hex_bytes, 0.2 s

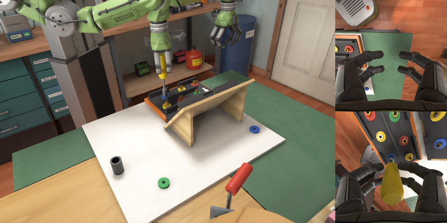R -45 380 786, 0 100 0, 12 0 -99, 26, tips 18 -21 130, 18 21 130, -18 21 131, -18 -21 130. L 220 373 970, 0 100 0, 86 0 51, 30, tips 18 23 131, 18 -23 131, -18 -22 130, -18 23 131. Base. Camera 529, -4 59 81, 100 7 0

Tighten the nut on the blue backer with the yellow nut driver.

7F9803814800800800DBA80083F8008007BF8018007BF801800841801800800800800800800C37800800800800800800800800800800800800800800800
